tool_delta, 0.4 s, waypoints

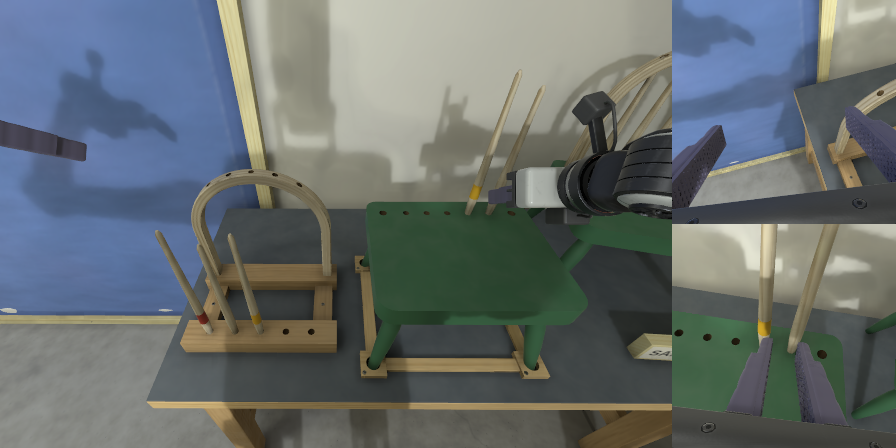R 289 319 425, -1 66 76, 100 0 1, 25. L -413 201 378, 10 65 76, 99 0 -14, 128. Base. Head 0 42. Camera 603, 0 67 74, 100 0 0

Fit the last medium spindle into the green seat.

R456349453510501492511 L500500500 B500500500 E499500
